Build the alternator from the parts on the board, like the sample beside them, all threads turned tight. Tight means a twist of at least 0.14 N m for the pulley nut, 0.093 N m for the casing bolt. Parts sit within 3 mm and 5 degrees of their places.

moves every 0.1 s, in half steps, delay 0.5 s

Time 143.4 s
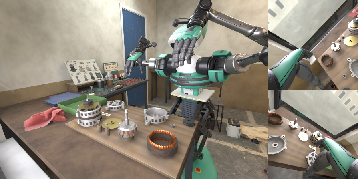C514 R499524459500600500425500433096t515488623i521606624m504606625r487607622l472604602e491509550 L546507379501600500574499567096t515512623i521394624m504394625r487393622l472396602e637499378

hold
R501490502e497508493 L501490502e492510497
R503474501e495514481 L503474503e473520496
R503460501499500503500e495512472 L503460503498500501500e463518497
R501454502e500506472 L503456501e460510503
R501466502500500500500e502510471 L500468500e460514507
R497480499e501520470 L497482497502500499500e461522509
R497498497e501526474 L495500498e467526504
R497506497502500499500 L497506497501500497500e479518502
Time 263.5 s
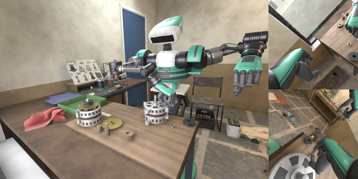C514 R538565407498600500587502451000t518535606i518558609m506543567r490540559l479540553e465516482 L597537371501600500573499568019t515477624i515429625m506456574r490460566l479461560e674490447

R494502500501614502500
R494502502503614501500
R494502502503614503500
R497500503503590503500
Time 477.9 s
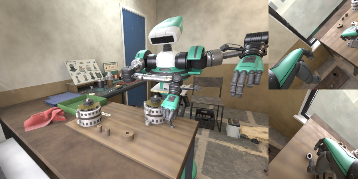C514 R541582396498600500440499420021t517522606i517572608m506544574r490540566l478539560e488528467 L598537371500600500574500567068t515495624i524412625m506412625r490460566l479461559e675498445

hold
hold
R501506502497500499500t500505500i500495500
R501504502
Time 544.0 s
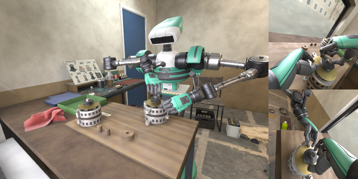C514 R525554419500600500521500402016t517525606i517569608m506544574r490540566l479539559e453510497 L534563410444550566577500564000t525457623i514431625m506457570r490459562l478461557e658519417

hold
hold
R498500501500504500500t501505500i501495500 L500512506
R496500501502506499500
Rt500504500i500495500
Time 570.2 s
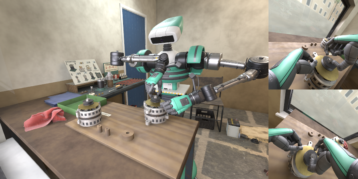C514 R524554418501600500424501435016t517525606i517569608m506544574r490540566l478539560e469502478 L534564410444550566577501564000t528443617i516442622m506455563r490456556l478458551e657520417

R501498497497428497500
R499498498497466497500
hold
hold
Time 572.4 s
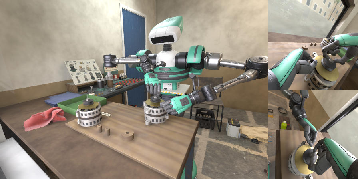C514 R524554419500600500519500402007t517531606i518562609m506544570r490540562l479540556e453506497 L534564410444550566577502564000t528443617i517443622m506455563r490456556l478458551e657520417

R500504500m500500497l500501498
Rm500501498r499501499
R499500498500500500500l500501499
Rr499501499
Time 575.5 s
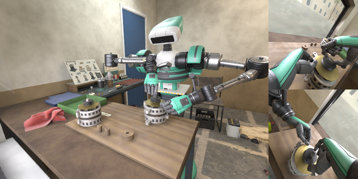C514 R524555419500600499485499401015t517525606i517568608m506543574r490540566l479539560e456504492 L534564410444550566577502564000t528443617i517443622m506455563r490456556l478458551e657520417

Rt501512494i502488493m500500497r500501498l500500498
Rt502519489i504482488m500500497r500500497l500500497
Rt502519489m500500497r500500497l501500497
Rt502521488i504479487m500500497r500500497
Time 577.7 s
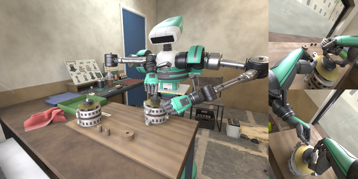C514 R524555419500600499485499401009t518530607i518562608m506545562r490542556l478542551e456504493 L534564410444550566577502564000t528443617i517443622m506455563r490456556l478458551e657520417

R499502498502510499500
R499502498500516500500
R499502498500520500500
R499502498500520500500
R497502499501520502500
R497502499501520502500
R497502499500520500500
R497502499500518500500
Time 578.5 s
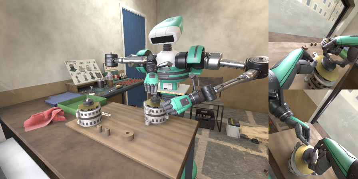C514 R524555419500600500479500402009t517530607i518562608m506545562r490542556l478542551e456504491 L534564410444550566577502564000t528443617i517443622m506455563r490456556l478458551e657520417

hold
Re505494496
hold
hold
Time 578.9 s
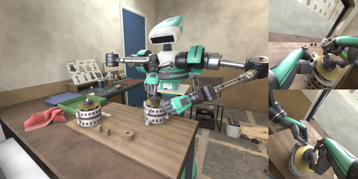C514 R524555419500600500466500406008t515530607i518562609m506545562r490542556l478542551e459504488 L534564410444550566577502564000t528443617i517443622m506455563r490456556l478458551e657520417

Rt507521488r500501500
hold
hold
R497504499500508500500
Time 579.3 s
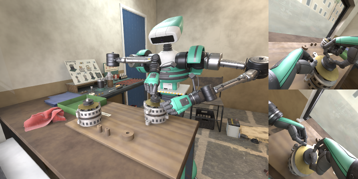C514 R524555419500600499459499409008t514530607i518562609m506545562r490542556l478542551e460503487 L534564410444550566577502564000t528443617i517443622m506455563r490456556l478458551e657520417

R497504499500516500500
R497504499502518499500
R497504499502518499500
R497504499500512500500
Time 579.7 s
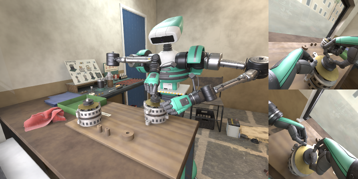C514 R524555419500600500459499409008t515530607i518562609m506545562r490543556l478542551e460503487 L534564410444550566577502564000t528443617i517443622m506455563r490456556l478458551e657520417

hold
hold
hold
hold
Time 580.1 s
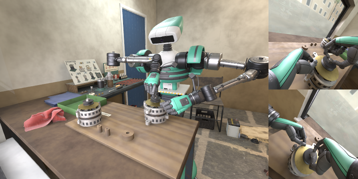C514 R524555420500600500452500412008t515530607i519562609m506545562r490543556l478542551e461503485 L534564410444550566577502564000t528443617i517443622m506455563r490456556l478458551e657520417

R499500498500500500500
hold
hold
hold
Rt505514493i502487493
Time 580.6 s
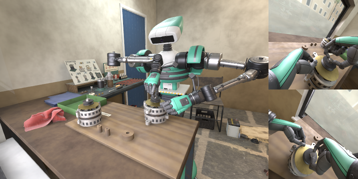C514 R524555420500600499448499414008t515530607i518562609m506545562r490543556l478542551e462503484 L534564410444550566577502564000t528443617i517443622m506455563r490456556l478458551e657520417

Rt501502499i500497499
Rt500499500i500501500
Rt500498500i500502500
Rt500497500i500503500
Rt500497500i500503500
Rt501495500i499506500m500499505r500498503l500498504
Rt501497499i498504499m500498507r500497504l500499503
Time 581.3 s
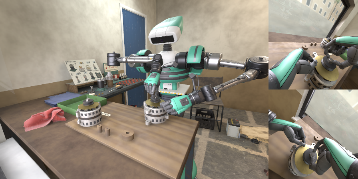C514 R524554420500600499448499414009t515530607i518562609m506545562r490543556l478542551e462503484 L534564410444550566577501564000t528443617i517443622m506455563r490456556l478458551e657520417

Ri499503499m500498507r500498506l501498505
Rt501500499m500500506l500500503
Rm500500505l500500503
Rr500500502l500500502
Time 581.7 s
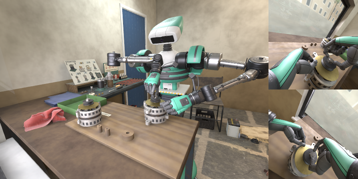C514 R524554419500600499448499415014t515527607i518566609m506545563r490543556l478542551e462503484 L534564410444550566577501564000t528443617i517443622m506455563r490456556l478458551e657520417

Rr500500502
Rr500500502l501500501
Rr500500502l501500501
R497496499t500495501i499505500 L504516505t493503502i501507498
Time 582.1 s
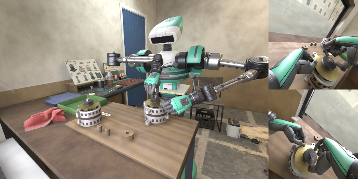C514 R524554419500600499448499415017t516524606i517569608m506543572r490540563l478540556e462503484 L534564410444550566577502564000t528443617i517443622m506455563r490456556l478458551e657520417

R497482499502502499500t499490502i498510501l500499501 L508510499t491516506i500498501m500500502r500501502l501501501
R491468504 L514504492t488532508i498485503m500501505r500502506l501502504
R476460516500498500500 L519492484t488535508i498478503m500503508l501504506
R454462531500496500500 L525482477499500496500t486541505i498481502m500501508l501502507
R435468547500496500500 L530474471496500495500t485535501i500491500m500500506r500500502
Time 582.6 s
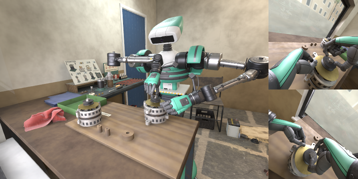C514 R524554420500600499448499414017t516524606i517570608m506543574r490540565l479540559e462503484 L534564410444550566577501564000t528443617i517443622m506455563r490456556l478458551e657520417

R419476557501494502500e445494595 L533464468493500492500t495512500r500500502
R413484562501494502500e445496612 L539464468484500487500t499499500r500500502
R411486563500494500500 L545466472477498481500t502494500r500500502
R413486562502496499500 L548470475473498476500
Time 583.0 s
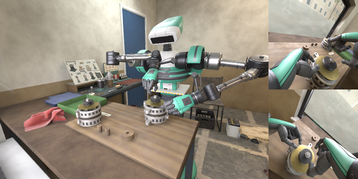C514 R520548422500600500448500414032t516514608i516579609m506543574r490540566l478539559e460501487 L536563407445550567577500564014t522470624i515425625m506457570r490459562l479461556e658519417

R413486562503496501500 L549472477473498474500t501498500r500501501
R411486563503494501500 L549472477473498474500
R413486562501494502500 L551474478473498474500r500501501
R419486557500494500500 L551476478473498474500
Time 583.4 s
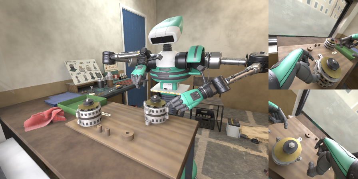C514 R504543433500600500452500412032t516514608i516579609m506543574r490540566l478539559e449500505 L544557401448559562577500564035t514489624i515420625m506457574r490458564l479461559e662514421

R429488549500496500500 L550476480473498474500
R439490541501496502500 L550476478473498474500
R453494533503496501500 L550478478473500474500
R465494525503496501500 L546480480473500474500
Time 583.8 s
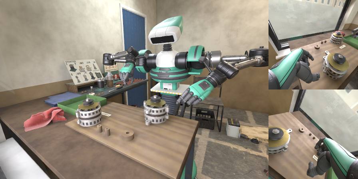C514 R486540446500600500455500411032t515514608i516579609m506543574r490540566l478539559e444503532 L555552395460578547575499566033t515486624i515420625m506456574r490459565l479461559e667508427

R477496513500496500500 L541482484473500474500
R490498506 L532484488473498474500
L524488491475498475500
R500500500 L515492494478498476500
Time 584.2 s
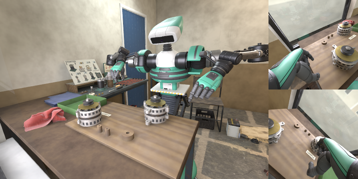C514 R471538457499600500458500409032t515514608i516579609m506543574r490540566l478539559e446506554 L566547390475592530574499567033t515486624i515420625m506456574r490460566l479461559e670503432

L509494496483500483500
L504498499490500491500
hold
hold
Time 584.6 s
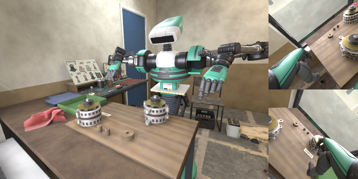C514 R467537459499600501460500408032t515514608i516579609m506543574r490540566l478539559e449507561 L574544386492599511573499568033t515486624i515420625m506456574r490460566l479461559e672500436

hold
hold
hold
hold
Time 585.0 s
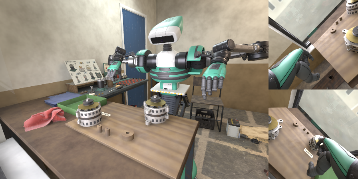C514 R467537459499600501460500408032t515514608i516579609m506543574r490540566l478539559e449507561 L576543385502600500573498569033t515486624i515420625m506456574r490460566l479461559e671500435

hold
hold
hold
hold
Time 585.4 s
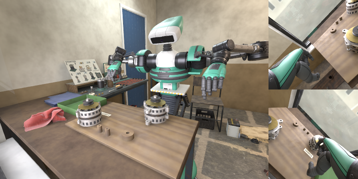C514 R467537459499600501460500408032t515514608i516579609m506543574r490540566l478539559e449507561 L576543385502600500573498569033t515486624i515420625m506456574r490460566l479461559e671500435

hold
hold
hold
hold
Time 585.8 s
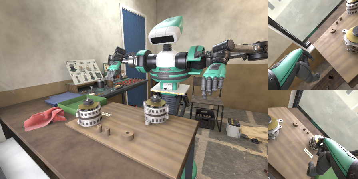C514 R467537459499600501460500408032t515514608i516579609m506543574r490540566l478539559e449507561 L576543385502600500573498569033t515486624i515420625m506456574r490460566l479461559e671500435

done
